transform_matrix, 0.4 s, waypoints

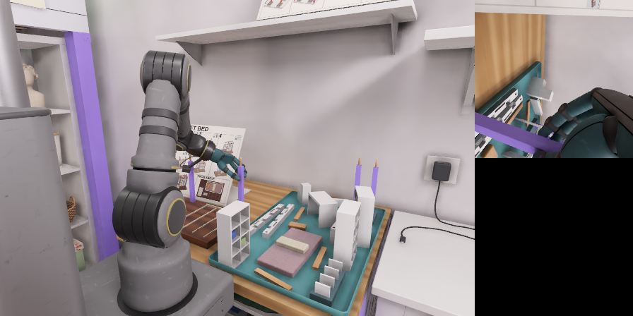R 465 68 151, -2 -77 -64, 100 -4 2, 12, tips 13 25 104, 20 49 105, 5 49 105. Base. Camera -252 -389 438, 81 53 -26, 54 -84 -2
matrix: 0.040 0.999 -0.022 0.465 0.635 -0.042 -0.771 0.068 -0.772 0.017 -0.636 0.151; gripper: 0.012; thumb: 0.013 0.025 0.104; index: 0.020 0.049 0.105; middle: 0.005 0.049 0.105
base: 0.000 0.000 0.000

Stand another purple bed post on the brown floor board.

matrix: 0.041 0.999 -0.021 0.465 0.635 -0.043 -0.771 0.068 -0.771 0.018 -0.636 0.148; gripper: 0.008; thumb: 0.013 0.028 0.104; index: 0.020 0.048 0.105; middle: 0.005 0.048 0.104
